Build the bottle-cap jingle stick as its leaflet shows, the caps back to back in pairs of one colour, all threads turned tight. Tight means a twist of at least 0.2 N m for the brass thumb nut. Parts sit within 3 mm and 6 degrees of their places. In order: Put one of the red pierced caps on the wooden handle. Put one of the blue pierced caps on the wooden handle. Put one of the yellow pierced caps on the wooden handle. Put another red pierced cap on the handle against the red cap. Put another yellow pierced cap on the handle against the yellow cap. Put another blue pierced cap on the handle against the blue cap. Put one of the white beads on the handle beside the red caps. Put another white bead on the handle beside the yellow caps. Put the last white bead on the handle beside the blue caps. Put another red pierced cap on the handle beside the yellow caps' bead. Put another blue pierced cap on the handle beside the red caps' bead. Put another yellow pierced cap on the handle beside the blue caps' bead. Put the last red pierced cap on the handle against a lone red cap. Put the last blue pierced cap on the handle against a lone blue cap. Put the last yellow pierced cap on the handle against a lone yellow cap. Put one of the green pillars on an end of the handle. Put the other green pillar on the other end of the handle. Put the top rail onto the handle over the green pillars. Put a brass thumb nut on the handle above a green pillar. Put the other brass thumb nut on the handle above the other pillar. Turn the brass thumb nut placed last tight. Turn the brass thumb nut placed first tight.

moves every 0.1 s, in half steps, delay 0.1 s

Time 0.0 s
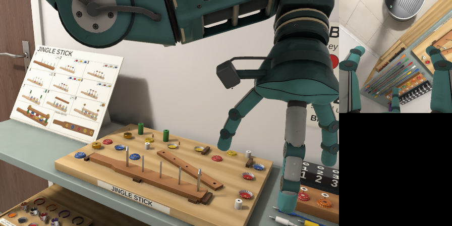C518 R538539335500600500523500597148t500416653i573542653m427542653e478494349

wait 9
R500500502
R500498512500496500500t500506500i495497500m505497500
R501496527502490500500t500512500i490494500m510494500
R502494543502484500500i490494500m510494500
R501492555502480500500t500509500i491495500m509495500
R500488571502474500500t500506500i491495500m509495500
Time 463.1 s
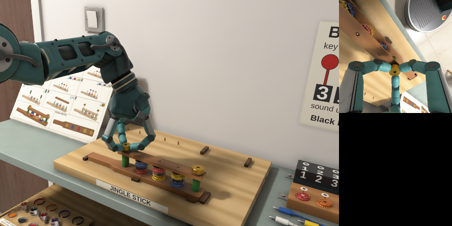C518 R476575412491600504407491535020t500480636i515508636m484509636e432509361

R502500500498614500500
R502498500500612500500i490494493
R502498500500612500500
R502500500500614502500
R502498500502614502500
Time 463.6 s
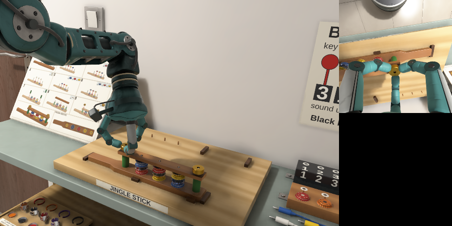C518 R477575412499600508481492598020t500481636i515508635m484509636e442497372

R500498498502614500500
R500500498502614500500
R500500500502614502500
R502500500502616502500
R502500500502614502500
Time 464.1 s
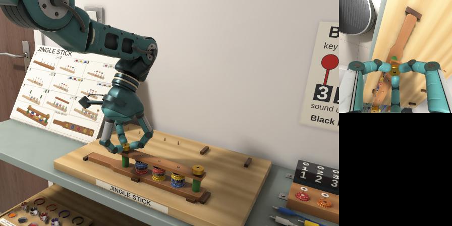C518 R477575412507600505575491566020t500481636i514508635m484509636e449493371

R500500500502614500500
R500500500502614500500
R500500500502614500500
R498500500500614500500
R498500500500614500500
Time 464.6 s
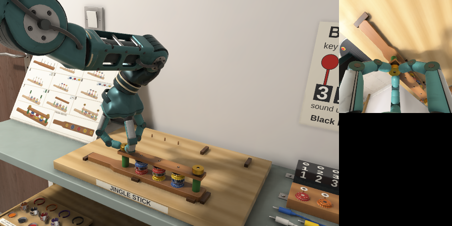C518 R478575412508600497595491469020t500481636i515508635m484509636e445504360

R498500502500614498500
R500500500500614498500
R498500500500614498500
R498500502500614498500
R498500502500614498500
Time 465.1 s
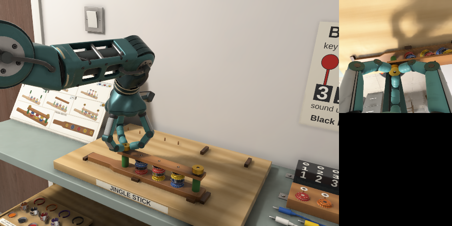C518 R477575412501600491522491403020t500481636i515508636m484509636e435512350

R500500502501606496500
R500498502501568496500
Rt500509494i491494493
R500498502500504498500
hold
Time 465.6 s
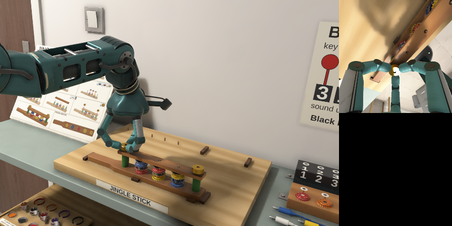C518 R477575412496600492462491408020t500481636i515508636m484509636e431515348

Rt500507496i493496496m508495495
R500498502500496498500t500502499i497498499m503498499
R500500502500486500500t500499500i501500500m499500500
R500500500500452500500t500498500m499501500
R500500500498416500500t500498500i501501500m498501500
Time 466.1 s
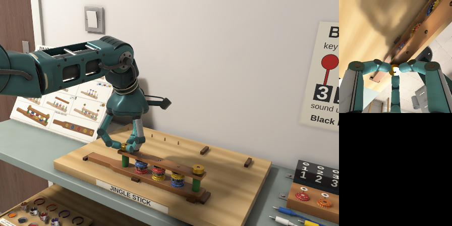C518 R477575412497600492469491405022t500480636i516509637m483510637e432514349

R500500500500396500500t500498500i502501500m498501500
R502500502500388500500t500497500i502501499m497502500
R500500500500386500500i502501499
R502498500500386500500t500499500i503501500
R502500500500388500500i502501500
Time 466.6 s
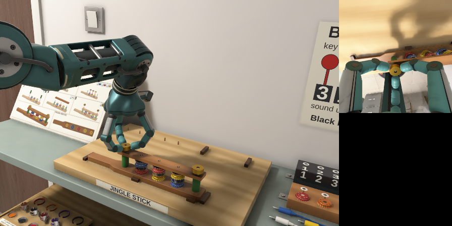C518 R477575412505600493560491421029t500476636i518511636m480511636e441508355

R500500502500388500500
R500500502500386500500
R502498500500386502500
R500498500500386502500
R498498502500388500500
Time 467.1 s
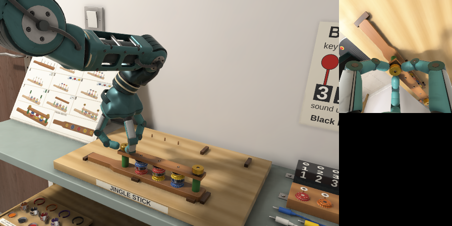C518 R478575412509600501599491511030t500476636i520512636m480512636e449497367

R498500502500388500500
R500500502500386500500
R500498500500386500500
R500498500500386500500
R498500500500388500500
